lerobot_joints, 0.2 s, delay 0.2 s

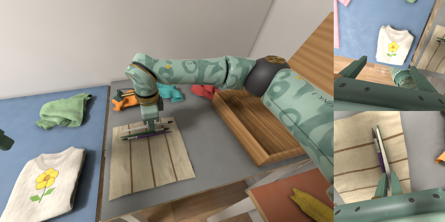R joints 103 18 -90 95 -127 109 -47, 517 -39 48, 0 0 -100, 100 -2 0, 10. L joints 3 129 25 123 154 -91 68, 414 304 206, 0 0 -100, 0 -100 0, 110. Torso joints 193. Base. Head -14 46. Camera 212 -20 426, 68 -17 -72, -25 -97 0
{"right_j1.pos": 103.2, "right_j2.pos": 18.4, "right_j3.pos": -89.6, "right_j4.pos": 94.8, "right_j5.pos": -127.5, "right_j6.pos": 109.2, "right_j7.pos": -47.3, "right_grip.pos": 9, "left_j1.pos": 2.9, "left_j2.pos": 129.5, "left_j3.pos": 24.6, "left_j4.pos": 123.1, "left_j5.pos": 153.8, "left_j6.pos": -90.7, "left_j7.pos": 68.5, "left_grip.pos": 100, "t1.pos": 192.8, "forward.pos": 0.0, "left.pos": 0.0, "turn_left.pos": 0.0, "pan.pos": -14.4, "tilt.pos": 45.7}

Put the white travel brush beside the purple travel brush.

{"right_j1.pos": 102.3, "right_j2.pos": 17.1, "right_j3.pos": -89.4, "right_j4.pos": 98.7, "right_j5.pos": -128.1, "right_j6.pos": 109.6, "right_j7.pos": -42.3, "right_grip.pos": 7, "left_j1.pos": 2.9, "left_j2.pos": 129.5, "left_j3.pos": 24.6, "left_j4.pos": 123.1, "left_j5.pos": 153.8, "left_j6.pos": -90.7, "left_j7.pos": 68.5, "left_grip.pos": 100, "t1.pos": 192.8, "forward.pos": 0.2, "left.pos": -0.2, "turn_left.pos": 0.0, "pan.pos": -14.2, "tilt.pos": 45.8}
